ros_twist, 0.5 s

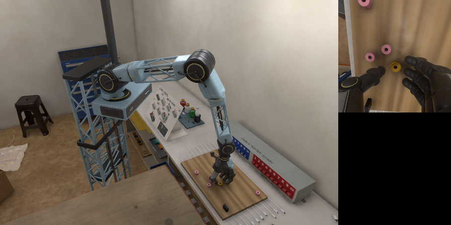R 685 -4 62, -1 1 -100, 66 76 0, 41, tips 0 -33 176, 30 31 178, 0 31 178, -30 31 178. Base. Camera 759 -1016 1156, -30 79 -53, 94 34 -2

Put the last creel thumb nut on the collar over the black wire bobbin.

twist: {linear: {x: 0.002, y: 0.004, z: -0.040}, angular: {x: 0.00, y: 0.00, z: 0.00}}
gripper: {position: 0.041}
thumb: {thumb_x: 0.000, thumb_y: 0.000, thumb_z: 0.000}
index: {index_x: 0.000, index_y: 0.000, index_z: 0.000}
middle: {middle_x: 0.000, middle_y: 0.000, middle_z: 0.000}
ring: {ring_x: 0.000, ring_y: 0.000, ring_z: 0.000}
cmd_vel: {linear: {x: 0.000, y: 0.000}, angular: {z: 0.000}}
